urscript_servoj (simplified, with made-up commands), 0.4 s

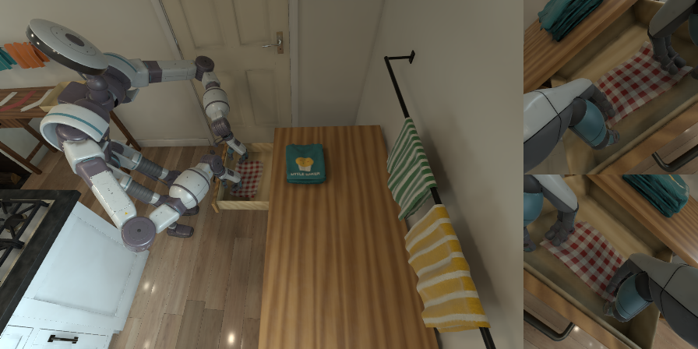R joints 83 47 -83 115 45 -75 66, 584 -115 720, -33 -3 -94, 94 11 -33, 22, tips 21 37 153, 30 79 155, 6 79 154. L joints 90 43 -92 114 45 -73 70, 594 82 717, -31 4 -95, -94 12 32, 32, tips 21 -32 153, 30 -84 155, 6 -84 155. Torso joints 436. Base. Camera 958 -869 1886, -14 58 -81, 99 7 -12
right: servoj([1.4412, 0.8185, -1.4531, 2.0137, 0.7776, -1.3116, 1.1454])
right: rq_move(209)
right: set_thumb([0.021, 0.037, 0.153])
right: set_index([0.030, 0.079, 0.155])
right: set_middle([0.006, 0.079, 0.154])
left: servoj([1.5689, 0.7502, -1.6094, 1.9817, 0.7853, -1.2663, 1.2299])
left: rq_move(187)
left: set_thumb([0.021, -0.032, 0.153])
left: set_index([0.030, -0.084, 0.155])
left: set_middle([0.006, -0.084, 0.155])
set_torso([0.436])
set_base([0.000, 0.000, 0.0000])

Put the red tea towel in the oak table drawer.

right: servoj([1.4796, 0.8184, -1.4254, 2.0219, 0.8446, -1.3555, 1.1223])
right: rq_move(207)
right: set_middle([0.006, 0.080, 0.154])
left: servoj([1.6153, 0.7536, -1.5939, 1.9926, 0.8585, -1.2986, 1.2089])
left: rq_move(190)
left: set_thumb([0.022, -0.033, 0.153])
left: set_middle([0.006, -0.083, 0.155])
set_torso([0.437])
set_base([0.000, 0.000, 0.0003])
